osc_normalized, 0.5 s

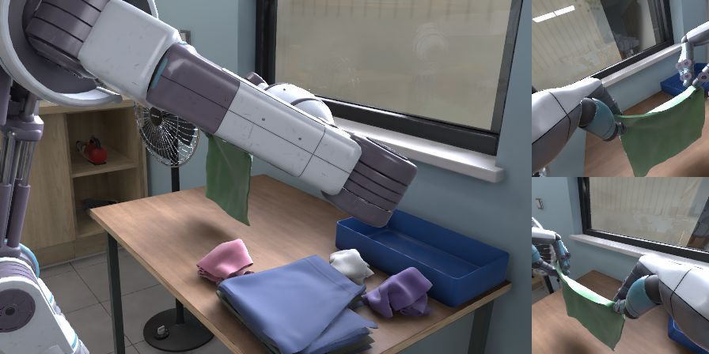R 551 105 277, 6 50 -86, 95 25 20, 0, tips 20 46 154, 28 60 154, 6 60 153. L 548 316 275, 26 -26 -93, -94 14 -30, 0, tips 20 -46 154, 28 -63 155, 7 -60 154. Base. Camera -205 -988 619, 56 77 -31, 81 -59 2

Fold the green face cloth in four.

[0.021, 0.003, -0.220, -0.001, 0.001, 0.013, 1.00, 0.000, 0.000, 0.000, 0.000, 0.000, 0.000, 0.000, 0.000, 0.000, 0.021, -0.002, -0.274, 0.012, 0.004, 0.001, 1.00, 0.000, 0.000, 0.000, 0.000, 0.000, 0.000, 0.000, 0.000, 0.000, 0.000, 0.000, 0.000]
